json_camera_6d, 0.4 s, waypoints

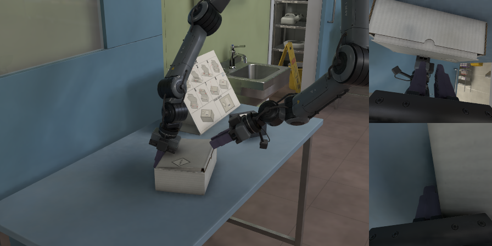R -94 143 1527, -30 86 42, 93 36 -8, 0. L 101 63 1429, -82 44 37, -21 37 -91, 20. Base. Camera 1574, -2 -93 -37
{"right": {"position": [-0.094, 0.143, 1.527], "rotation": [0.214, -0.365, 0.906, 0.931, 0.356, -0.076], "gripper": 0.000}, "left": {"position": [0.101, 0.063, 1.429], "rotation": [0.537, 0.818, 0.207, -0.208, 0.366, -0.907], "gripper": 0.020}, "base": [0.000, 0.000, 0.000]}

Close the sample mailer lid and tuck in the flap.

{"right": {"position": [-0.094, 0.145, 1.531], "rotation": [0.214, -0.369, 0.905, 0.926, 0.370, -0.068], "gripper": 0.000}, "left": {"position": [0.062, 0.075, 1.433], "rotation": [0.627, 0.765, 0.147, -0.231, 0.362, -0.903], "gripper": 0.020}, "base": [0.000, 0.000, 0.000]}
